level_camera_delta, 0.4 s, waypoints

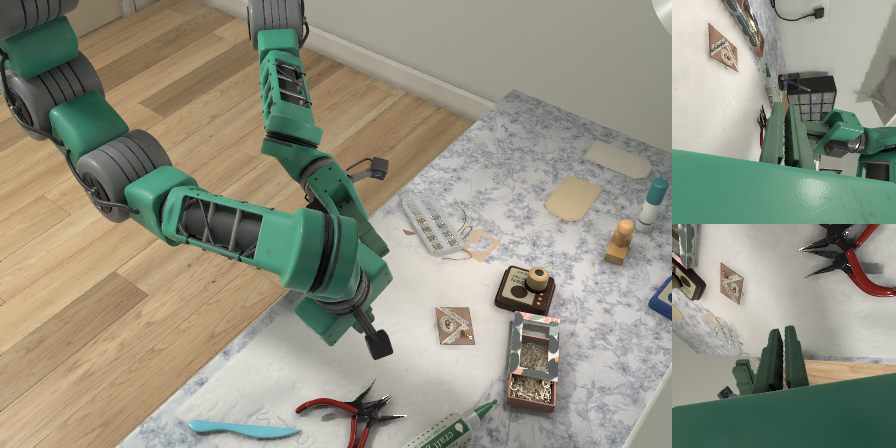R 42 792 634, 23 91 35, -67 41 -62, 6. L 72 767 729, 55 17 -82, -24 -91 -35, 5. Base. Camera 876, 1 70 72, 100 -1 0

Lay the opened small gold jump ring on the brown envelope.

R502492497508534504494 L453509427503512497502 B500500500
